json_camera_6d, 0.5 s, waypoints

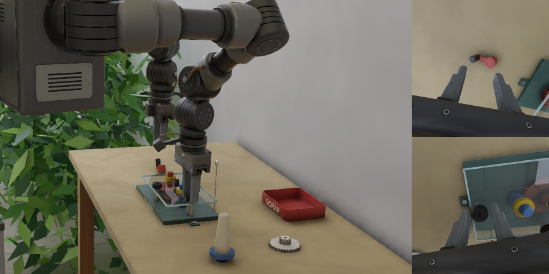R -38 144 1599, -5 96 26, -45 -25 86, 33. L -140 8 1957, -4 97 26, 40 25 -88, 44. Base. Camera 627, 5 -96 -26
{"right": {"position": [-0.038, 0.144, 1.599], "rotation": [-0.893, 0.076, -0.443, -0.447, -0.255, 0.858], "gripper": 0.033}, "left": {"position": [-0.140, 0.008, 1.957], "rotation": [0.914, -0.064, 0.400, 0.403, 0.252, -0.880], "gripper": 0.044}, "base": [0.000, 0.000, 0.000]}

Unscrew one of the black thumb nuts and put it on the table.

{"right": {"position": [-0.037, 0.145, 1.600], "rotation": [-0.810, -0.191, 0.554, 0.584, -0.188, 0.789], "gripper": 0.033}, "left": {"position": [-0.140, 0.009, 1.957], "rotation": [0.914, -0.064, 0.400, 0.403, 0.252, -0.880], "gripper": 0.044}, "base": [0.000, 0.000, 0.000]}
